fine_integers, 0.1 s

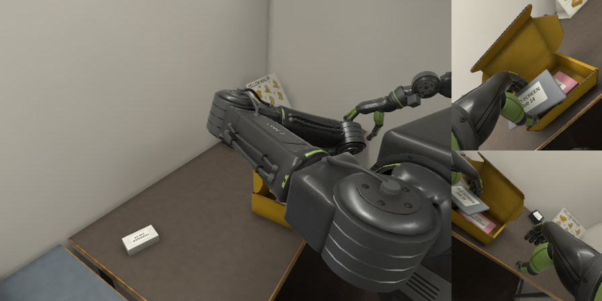R 424 -326 1014, 18 10 -98, 85 48 20, 55, tips 15 12 124, 21 81 125, 3 82 126, -13 82 121, -27 84 109. L 410 -60 934, 11 2 -99, -97 -20 -11, 77, tips 14 -2 124, 21 -94 126, 4 -94 126, -13 -89 122, -28 -91 109. Base. Camera -73 454 1396, 78 -43 -46, -50 -86 -4
42428,-32642,101415,15235,26172,2689,5469,1490,1177,12411,2060,8116,12525,347,8175,12559,-1267,8217,12142,-2745,8439,10886,40988,-6003,93368,-23662,19278,-1040,7697,1450,-237,12444,2062,-9418,12564,361,-9450,12560,-1270,-8943,12209,-2766,-9054,10863,0,0,0

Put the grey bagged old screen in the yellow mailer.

42428,-32664,101424,15232,26166,2697,5488,1539,1093,12401,2057,8127,12526,344,8170,12563,-1271,8233,12144,-2737,8442,10884,43696,-9791,93093,-22895,18230,-2393,6218,1538,-2009,12444,2065,-8331,12660,384,-8782,12542,-1268,-8898,12217,-2766,-9050,10865,-8,3,0
